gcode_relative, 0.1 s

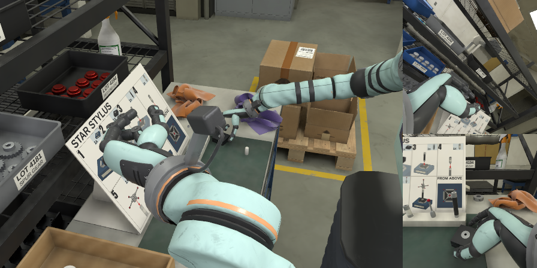R 521 -352 889, 24 67 -71, 94 -33 0, 37, tips 13 5 105, 13 73 106, 5 37 62. L 462 307 1400, 23 -97 2, -95 -23 20, 6, tips 13 -26 104, 13 -52 105, 5 -37 63. Base. Camera 284 649 1649, 24 -77 -59, -96 -28 -2

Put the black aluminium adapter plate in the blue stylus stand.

T1 G91 G1 X0.0 Y0.0 Z0.0 A0.0 B0.0 C0.0 S31.1
T1 M100 (thumb) 0.0 1.9 0.0
T1 M100 (index) 0.0 -1.2 0.0
T2 G91 G1 X0.0 Y0.0 Z0.0 A0.0 B0.0 C0.0 S6.0
